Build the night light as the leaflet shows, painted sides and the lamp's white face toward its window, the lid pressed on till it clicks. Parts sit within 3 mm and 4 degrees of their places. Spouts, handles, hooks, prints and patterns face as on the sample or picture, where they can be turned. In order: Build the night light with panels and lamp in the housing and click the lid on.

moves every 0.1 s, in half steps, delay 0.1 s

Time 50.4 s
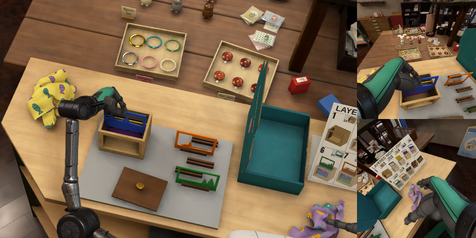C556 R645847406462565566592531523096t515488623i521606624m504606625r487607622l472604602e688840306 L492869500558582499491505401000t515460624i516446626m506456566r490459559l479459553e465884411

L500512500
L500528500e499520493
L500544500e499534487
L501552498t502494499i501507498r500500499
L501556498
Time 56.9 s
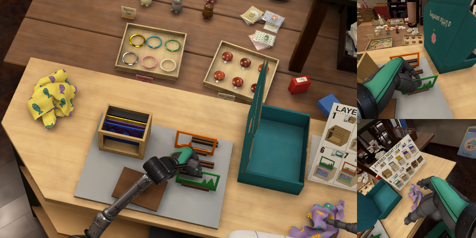C556 R645847406462565566592531523096t515488623i521606624m504606625r487607622l472604602e688840306 L552893463557582492486500401000t515462624i516445626m507456575r490460566l479461559e467907402

Lt500496498i501504498m500500499
L500496500t500495498i500505498m500500497r500500497l500500498
L500482500t500493498i500506498
L498462499m500500497l500500497
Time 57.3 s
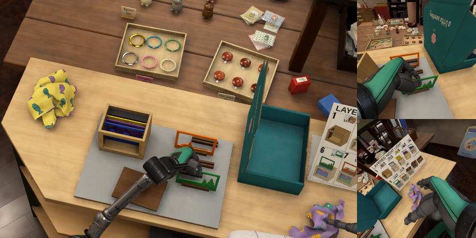C556 R645847406462565566592531523096t515488623i521606624m504606625r487607622l472604602e688840306 L552893463557582492486500401000t515462624i517447625m507456574r490460565l479461559e467906402

L496442500i501506498m500500497r500500497
L491428501m500500497l500499498
L486414503
L479402504t501494498m500500497r499499498l500499498
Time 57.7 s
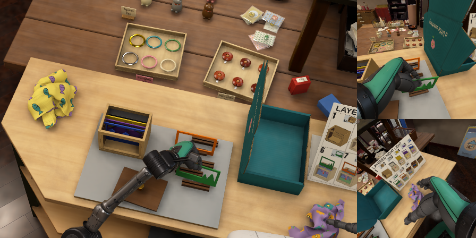C556 R645847406462565566592531523096t515488623i521606624m504606625r487607622l472604602e688840306 L550880464557582492486500401000t515461624i516447625m507456569r491460561l479460555e466896408

L471398507
L460406513
L440438529
L420470544501500503500
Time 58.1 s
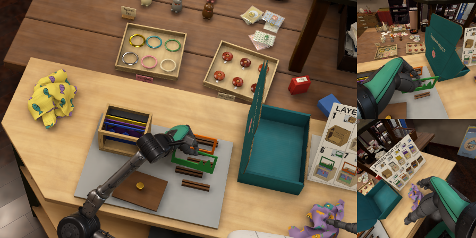C556 R645847406462565566592531523096t515488623i521606624m504606625r487607622l472604602e688840306 L545863465556582492486500401000t515461624i516447625m507456567r490459560l478460554e465884411

L410494553
L409502555501500503500
L409508555501498503500e496498494
L410508553500498504500e497492497
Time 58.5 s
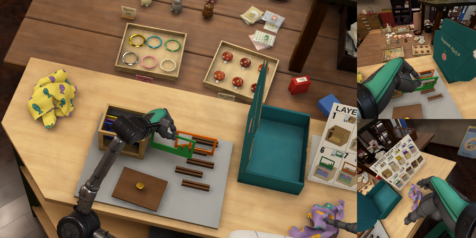C556 R645847406462565566592531523096t515488623i521606624m504606625r487607622l472604602e688840306 L527859476555583492486500401000t515461624i516447625m507456567r490459559l478460554e465885411

L410506553500500504500e499486502
L410504553503500503500e499480502
L412508554502498505500
L418504550
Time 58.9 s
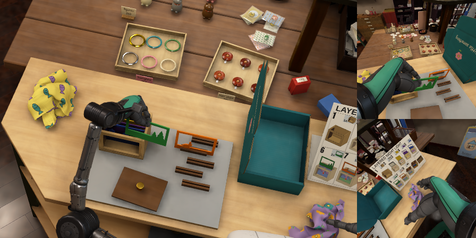C556 R645847406462565566592531523096t515488623i521606624m504606625r487607622l472604602e688840306 L508861487554584492486500401000t515461624i516447625m507456567r490459559l478460554e464882411

L437504536
L459502524501500503500
L479500513
hold
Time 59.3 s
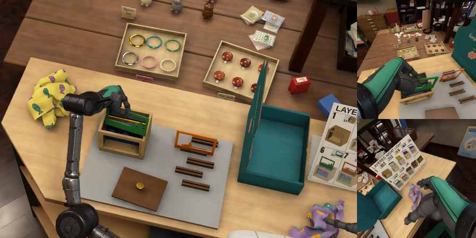C556 R645847406462565566592531523096t515488623i521606624m504606625r487607622l472604602e688840306 L495862495552585493486500401000t515461624i516447625m507456567r490459559l478460554e464876411

L497500501
hold
hold
Lt502495498r500499499
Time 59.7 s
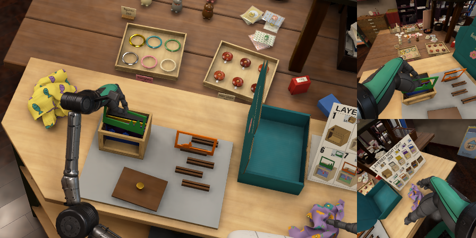C556 R645847406462565566592531523096t515488623i521606624m504606625r487607622l472604602e688840306 L493861496552585493486500401000t515461624i516447625m507456567r490459559l478460554e464875411

hold
hold
L499500502503496499500
L497504503503488497500
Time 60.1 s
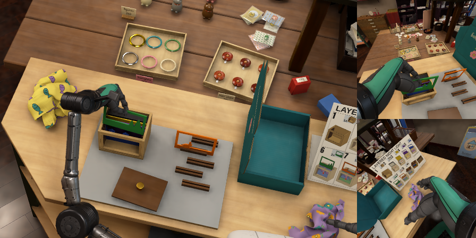C556 R645847406462565566592531523096t515488623i521606624m504606625r487607622l472604602e688840306 L493861496552585493486500401000t516461624i516447625m507456567r490459559l478460554e464875411

L496506500504488495500
L498508499
L501508498
L505508498
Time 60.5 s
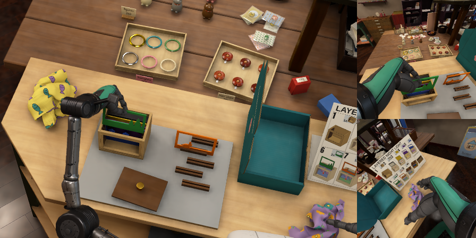C556 R645847406462565566592531523096t515488623i521606624m504606625r487607622l472604602e688840306 L493863497554584499493503400000t516461624i516447625m507456567r490458559l478460554e464880411

L507508499
L504508500
L498508499
L496508500500500496500
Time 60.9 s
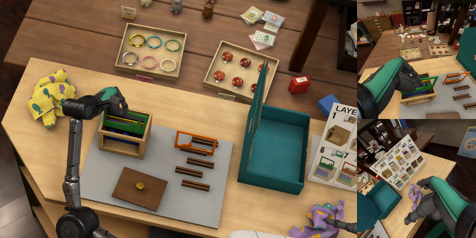C556 R645847406462565566592531523096t515488623i521606624m504606625r487607622l472604602e688840306 L494864497554584499493503400000t516461624i516447625m507456567r490458559l478460554e464882411

L493510501499500493500
L493510501499500493500
L493510501
L496510500499500497500
